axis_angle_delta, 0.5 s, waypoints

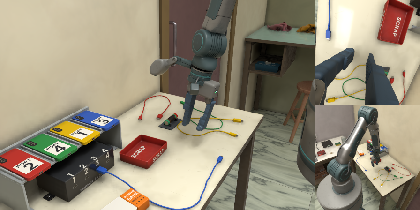R 443 252 78, 14 17 -98, 98 13 16, 36. Camera -64 947 526, 61 -67 -41, -74 -67 -1

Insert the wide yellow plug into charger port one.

position: -1.3 -9.8 -0.2; rotation: -0.14 -0.05 -0.99 33.4
